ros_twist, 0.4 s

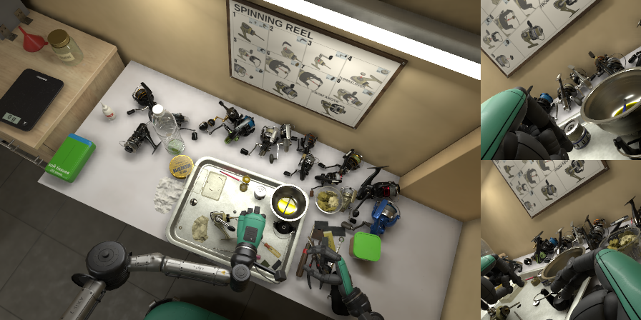R 524 -251 82, -1 97 -25, 98 6 19, 30, tips 15 25 125, 24 69 125, 7 69 125, -10 40 66, -22 39 60. L 594 -71 75, 49 5 -87, -86 -11 -50, 0, tips 21 -44 80, 18 -47 124, 6 -44 74, -10 -40 66, -23 -38 60. Base. Camera 399 -78 1039, 34 12 -93, 35 -94 0

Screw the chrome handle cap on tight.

right_twist: {linear: {x: 0.000, y: 0.000, z: 0.000}, angular: {x: 0.00, y: 0.00, z: 0.00}}
right_gripper: {position: 0.030}
right_thumb: {thumb_x: 0.000, thumb_y: 0.000, thumb_z: 0.000}
right_index: {index_x: 0.000, index_y: 0.000, index_z: 0.000}
right_middle: {middle_x: 0.000, middle_y: 0.000, middle_z: 0.000}
right_ring: {ring_x: 0.000, ring_y: 0.000, ring_z: 0.000}
right_little: {little_x: 0.000, little_y: 0.000, little_z: 0.000}
left_twist: {linear: {x: -0.020, y: 0.052, z: 0.103}, angular: {x: -0.09, y: 0.47, z: 0.15}}
left_gripper: {position: 0.000}
left_thumb: {thumb_x: 0.000, thumb_y: 0.000, thumb_z: 0.000}
left_index: {index_x: 0.000, index_y: 0.000, index_z: 0.000}
left_middle: {middle_x: 0.000, middle_y: 0.000, middle_z: 0.000}
left_ring: {ring_x: 0.000, ring_y: 0.000, ring_z: 0.000}
left_little: {little_x: 0.000, little_y: 0.000, little_z: 0.000}
cmd_vel: {linear: {x: 0.000, y: 0.000}, angular: {z: 0.000}}
